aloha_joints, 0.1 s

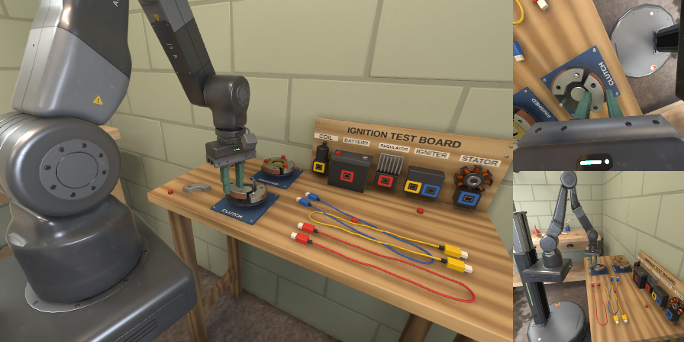R joints -15 31 120 0 28 115, 374 18 64, 0 0 -100, -98 18 0, 27. Torso joints 475. Camera 39 -382 354, 66 62 -43, 69 -72 1
[-0.265, 0.547, 2.100, 0.000, 0.496, 2.012, 0.24, 0.475]

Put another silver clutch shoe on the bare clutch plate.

[-0.263, 0.576, 2.106, 0.001, 0.460, 2.010, 0.00, 0.475]
